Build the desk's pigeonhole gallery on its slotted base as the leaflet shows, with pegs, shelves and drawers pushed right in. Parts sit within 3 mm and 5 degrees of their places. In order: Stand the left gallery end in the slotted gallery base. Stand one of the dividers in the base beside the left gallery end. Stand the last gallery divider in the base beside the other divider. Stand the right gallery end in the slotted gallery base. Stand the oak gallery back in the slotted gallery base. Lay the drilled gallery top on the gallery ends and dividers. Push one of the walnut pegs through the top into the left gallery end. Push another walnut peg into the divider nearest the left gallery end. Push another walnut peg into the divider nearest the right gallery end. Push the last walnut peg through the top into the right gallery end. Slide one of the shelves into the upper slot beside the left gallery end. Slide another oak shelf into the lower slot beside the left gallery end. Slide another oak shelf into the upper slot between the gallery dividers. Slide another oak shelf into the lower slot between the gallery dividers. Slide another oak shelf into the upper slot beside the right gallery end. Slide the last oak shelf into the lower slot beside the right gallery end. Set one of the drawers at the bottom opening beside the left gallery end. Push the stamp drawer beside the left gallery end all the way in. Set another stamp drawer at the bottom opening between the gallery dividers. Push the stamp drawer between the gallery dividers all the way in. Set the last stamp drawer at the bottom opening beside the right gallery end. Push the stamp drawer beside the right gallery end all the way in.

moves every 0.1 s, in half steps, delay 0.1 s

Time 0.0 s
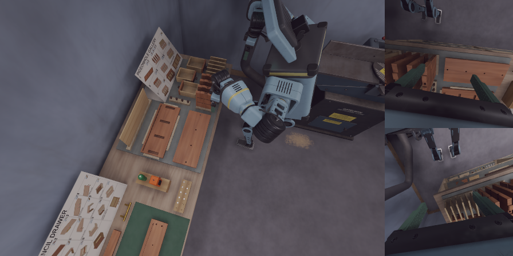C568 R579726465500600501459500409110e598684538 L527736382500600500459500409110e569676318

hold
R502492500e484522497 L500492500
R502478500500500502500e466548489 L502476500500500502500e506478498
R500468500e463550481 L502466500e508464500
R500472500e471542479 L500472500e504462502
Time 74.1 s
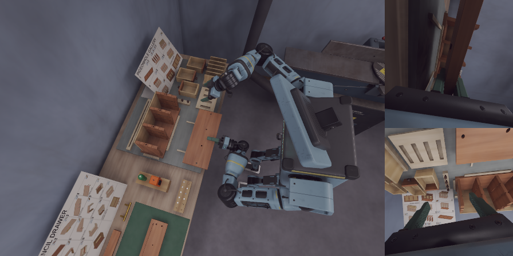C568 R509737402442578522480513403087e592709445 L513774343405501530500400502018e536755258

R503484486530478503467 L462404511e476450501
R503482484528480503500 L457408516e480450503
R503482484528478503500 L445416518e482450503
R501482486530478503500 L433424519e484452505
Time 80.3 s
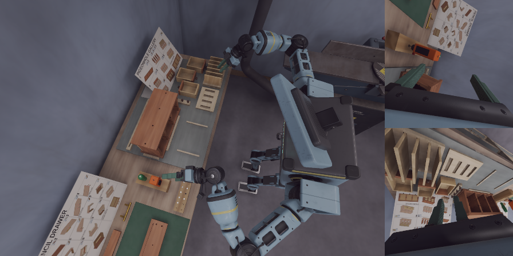C568 R535741446440578484529503404024e644711459 L465720275407537500463407500110e542714203

L497476418500492490500
L498482442500494492500
L499490466500496494500
L499496484
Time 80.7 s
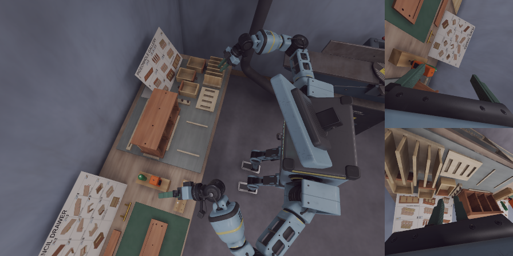C568 R536741447441579483528500404024e644711459 L465715257411545494455411498110e549711195

hold
R500500500
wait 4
L498500502
hold
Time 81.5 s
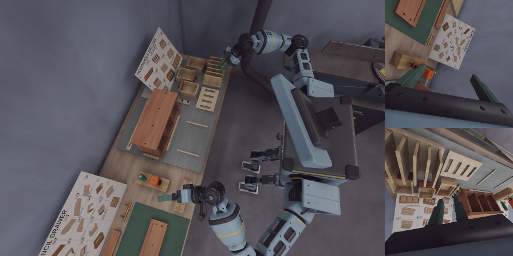C568 R536741447441579483528500404024e644711459 L465714255411546493454411498110e550711194

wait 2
B501501500
B504505499
B507511498
B511517497
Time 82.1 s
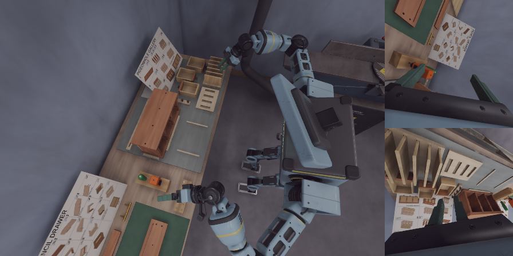C568 R535741447440579483528500404024e644711458 L464714255411546493454411498110e549711194

B514522496
B516526495
B519530495
B521533494
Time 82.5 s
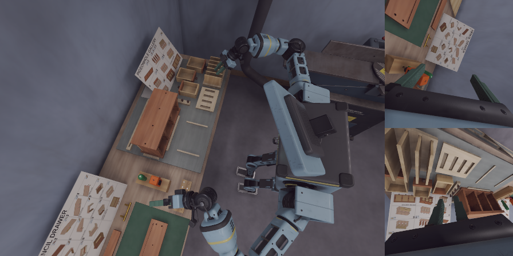C568 R529741441440579484526500404024e638711451 L455714249411546494454411498110e539711187

B522534494
B522534494
B522534494
B521534494
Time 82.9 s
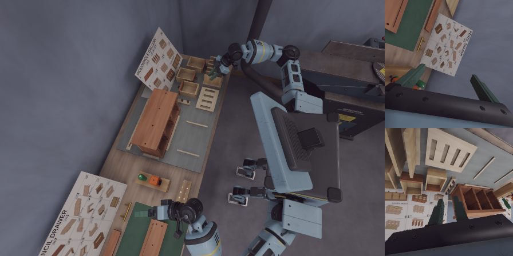C568 R518741430440579485525500403024e627711438 L441715240411546496454411499110e524711177

B520532494
B518528495
B516524495
B513520496
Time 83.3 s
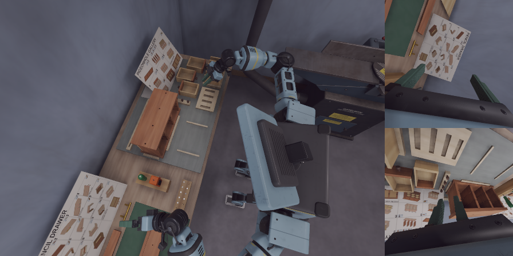C568 R507741419440579486523501403024e616711425 L426715231411546498454411500110e507711166

B510515497
B506510499
hold
hold
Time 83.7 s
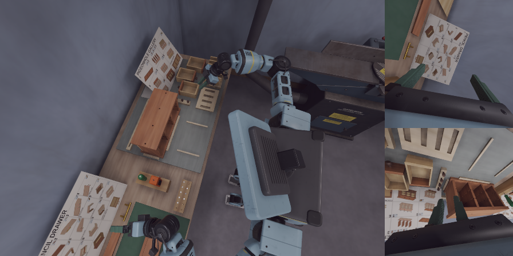C568 R503741416440579487522500402024e612711421 L420715228411546498454411500110e502711163

hold
hold
hold
hold
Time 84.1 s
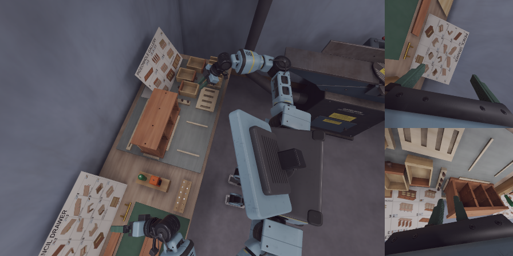C568 R503741416440579487522500402024e612711421 L421714228411546498454411500110e503711163

hold
hold
hold
hold
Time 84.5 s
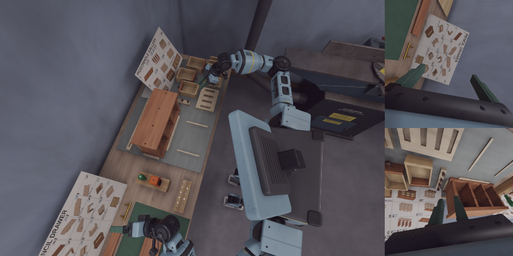C568 R503741416440579487522500402024e612711421 L421714228411546498454411500110e502711163

R492510500
R484524501
R470546501
R456566502
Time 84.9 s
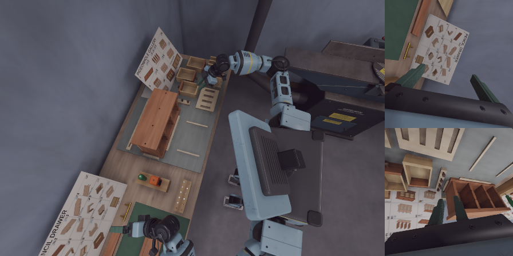C568 R500745416440579487522500402024e611711421 L421714228411546498454411500110e502711163

R448582502
R446588502
R454586500
R466578497500502500500
